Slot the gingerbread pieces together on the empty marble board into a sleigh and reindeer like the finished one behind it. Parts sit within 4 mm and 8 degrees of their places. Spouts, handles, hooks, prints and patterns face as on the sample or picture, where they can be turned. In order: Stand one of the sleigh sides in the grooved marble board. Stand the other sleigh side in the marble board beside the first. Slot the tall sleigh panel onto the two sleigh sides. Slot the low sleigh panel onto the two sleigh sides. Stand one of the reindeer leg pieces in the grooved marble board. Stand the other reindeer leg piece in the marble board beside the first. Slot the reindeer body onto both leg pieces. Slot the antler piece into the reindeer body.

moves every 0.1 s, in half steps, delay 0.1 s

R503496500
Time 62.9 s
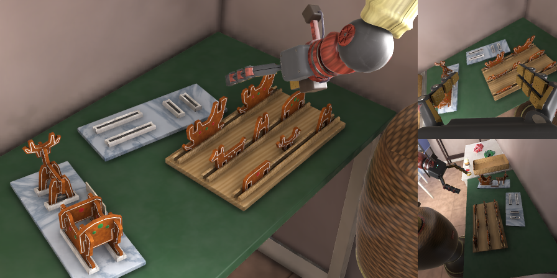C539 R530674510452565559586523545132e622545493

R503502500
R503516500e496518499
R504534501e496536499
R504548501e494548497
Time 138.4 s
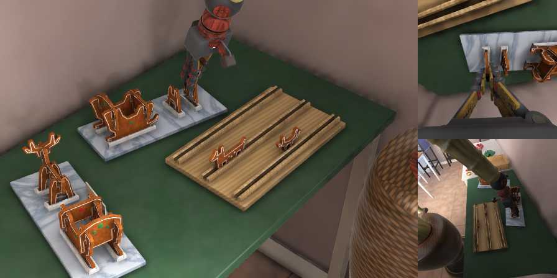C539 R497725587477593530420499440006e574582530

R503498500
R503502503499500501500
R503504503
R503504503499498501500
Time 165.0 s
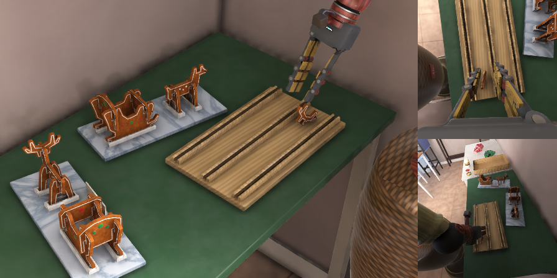C539 R561717569463590478434491574032e612565534

R508510500492520494500
R506508500494514497500
hold
R503500497499502499500
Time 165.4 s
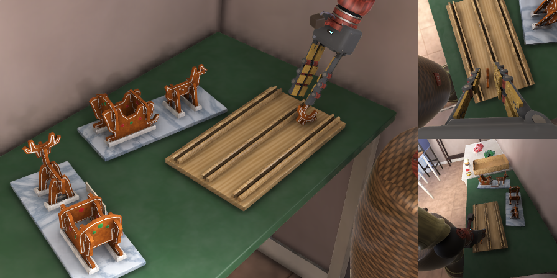C539 R563719569463590477446499584032e612566537

hold
R501498499500500500500
hold
hold
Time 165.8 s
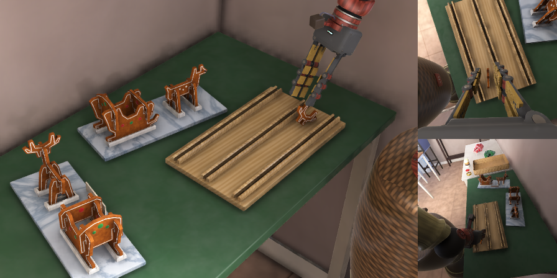C539 R563720569463590477447500585032e612567537

R501504499
R501514499
R503524500
R503528503
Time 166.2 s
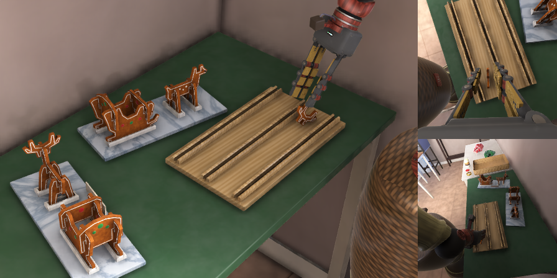C539 R563721569463590477447500585032e611567538

R503526503
R503520500
R501514499
R501508499503502500500
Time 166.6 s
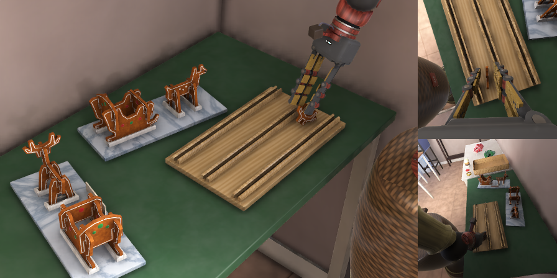C539 R563727570463590476447500585032e609571543

hold
R501498499
hold
R501498499500500500476
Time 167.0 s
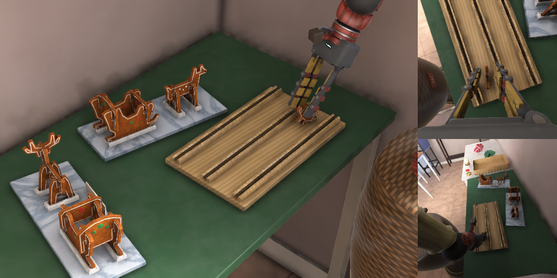C539 R564728570463590478447499585032e609571543

hold
hold
hold
hold
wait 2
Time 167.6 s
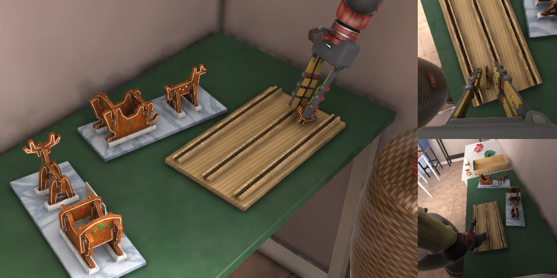C539 R564728570463590478447499585025e609571543

hold
hold
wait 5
R500496497
hold
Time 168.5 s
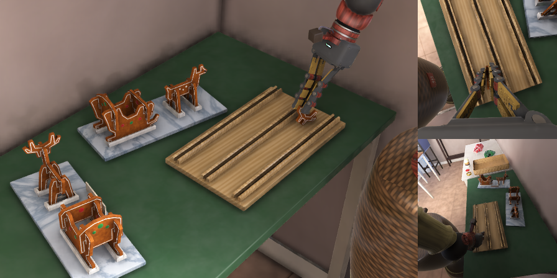C539 R564728570463590478447499585007e609571543

hold
R501498499
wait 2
R501484499
R501466499
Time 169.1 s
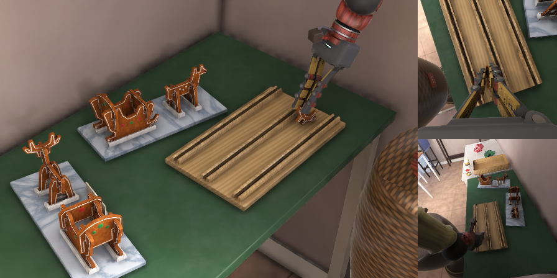C539 R563728570463590478447499585007e609571543

R499442499500496500500
R494424500500494497500
R484412504503486494500
R476412504506480492500
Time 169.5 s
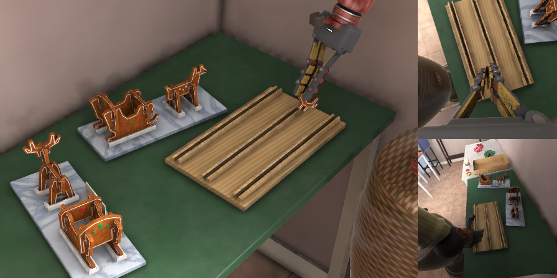C539 R563716570464591477445500584007e612566536

R467426507508472489500
R462446510510466487500
R458470511511464489500
R456488513513464490500
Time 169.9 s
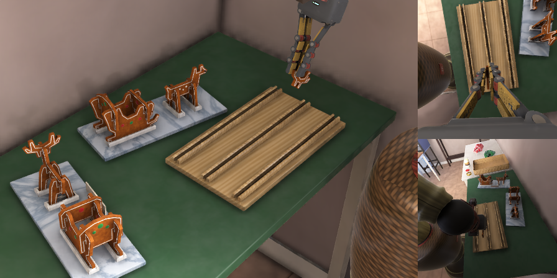C539 R555703572476594477429499571007e612561527

R458496511513462490500
R458496511514462492500
R458496511516462493500
R458496511514464494500
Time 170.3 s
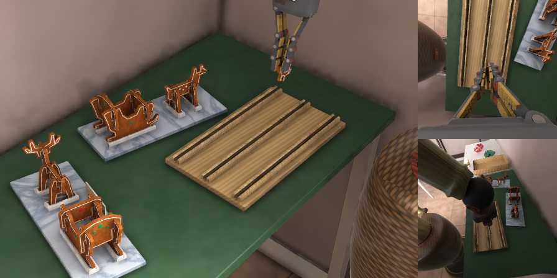C539 R546703574489598482413499550007e605563528

R456498513516464496500
R456498513516464496500
R456498513517462497500
R456496513517462497500
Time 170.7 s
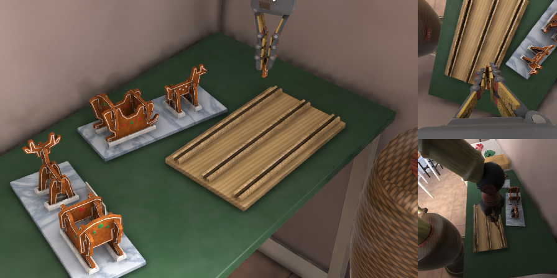C539 R537703577496599490403499526007e598564528

R459496513518462499500
R458496514517464500500
R458498511517464503500
R456500513517464503500
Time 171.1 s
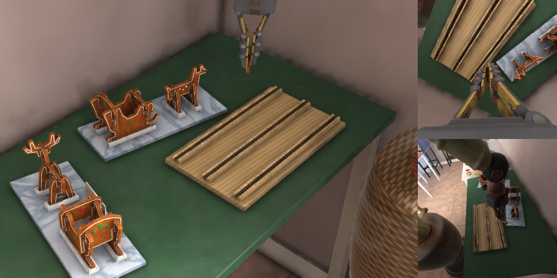C539 R528703579499600501400499499007e593566527

R456500513517462503500
R455502514518462504500
R456502513517462506500
R456502513516464507500
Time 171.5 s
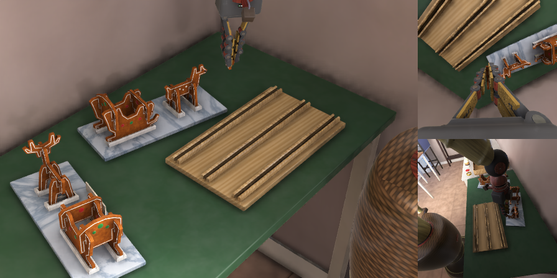C539 R518704582495599513404498473007e589567526

R458500514516464507500
R459502513516464510500
R463502511513468510500
R470504507511474508500
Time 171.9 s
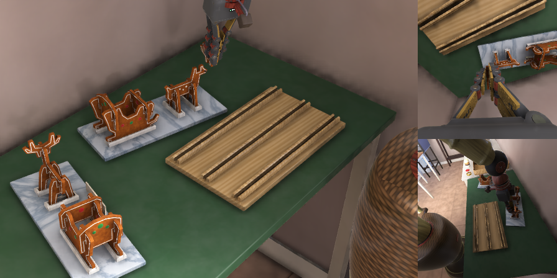C539 R509705584485597521414498450007e586568526

R480502506508480506500
R489502503504488504500
R496500501
hold
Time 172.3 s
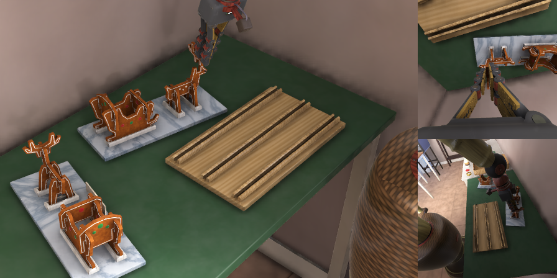C539 R504706585480595523420498440007e585569526

R503498500
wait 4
R504496501
hold
R504496501
hold
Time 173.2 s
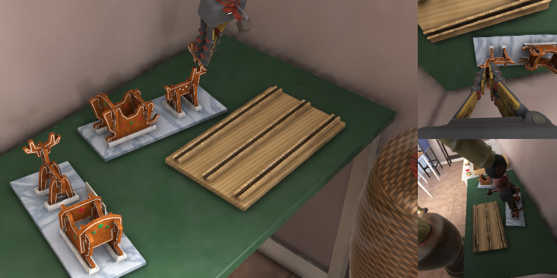C539 R504706585479595523420497440007e585569526

hold
R503498500500498500500
R501500501
R503502503501498501500
R503502503
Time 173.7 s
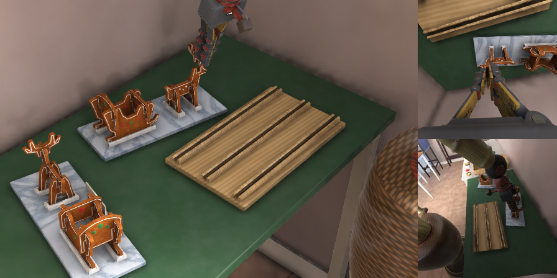C539 R504706586479595523421497439007e585569527

R504504501
R503504500
R503510500
R503514500
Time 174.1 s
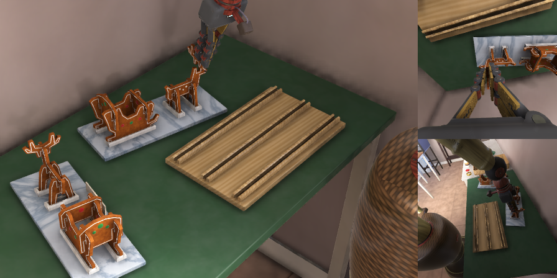C539 R505708586479595523421497439007e585570527

R503518500
R503518500
R503514500
R503510500
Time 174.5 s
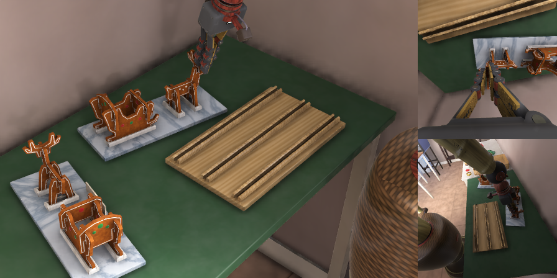C539 R505712586479595523421497439007e583571528

R503506500
R503504500
hold
hold
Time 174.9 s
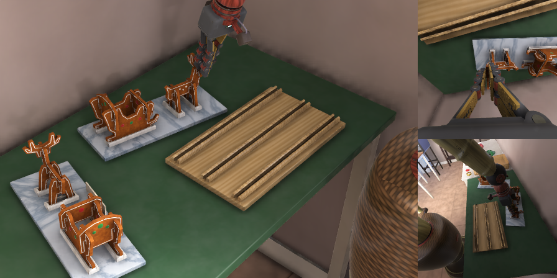C539 R505714586479595523421497439007e582572529

hold
R503498500500500500525
hold
hold
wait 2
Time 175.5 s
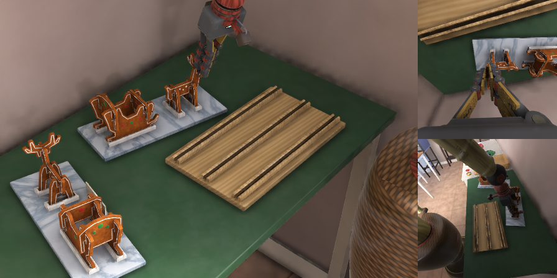C539 R504714586479595523421498439008e581573529

R503496500
hold
hold
hold
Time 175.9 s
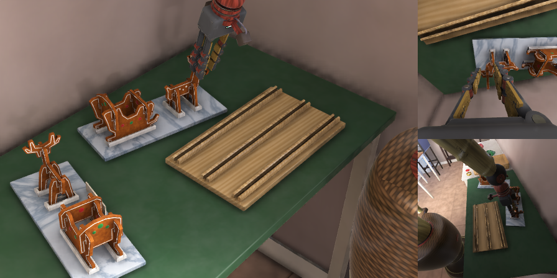C539 R504714586479595523421498439032e581573529

hold
R503490500
R503478500
R503460500
R504440499
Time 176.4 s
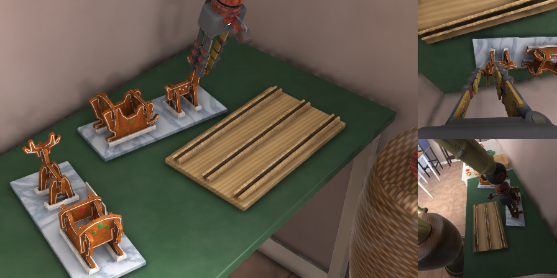C539 R504712586479595523421498439032e582572529

R511422494
R524416484
R535420476
R542432472
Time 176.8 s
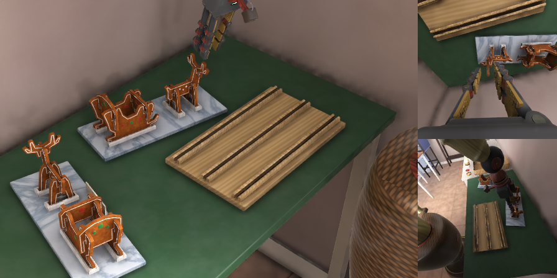C539 R507697584478595524421497439032e590566523

R541452473
R533474479
R520490489
R510498496
